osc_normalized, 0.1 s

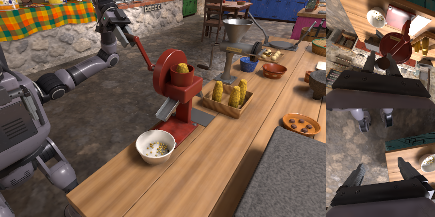R 340 27 1130, 0 0 -100, 0 100 0, 94. L 313 476 1225, 74 -11 -67, -1 99 -17, 31. Camera 885 -44 1445, -51 65 -57, 79 61 -1

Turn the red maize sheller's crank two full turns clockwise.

[0.000, 0.000, 0.000, 0.000, 0.000, 0.000, -1.00, 0.002, -0.097, -0.112, 0.000, 0.000, 0.000, 1.00]
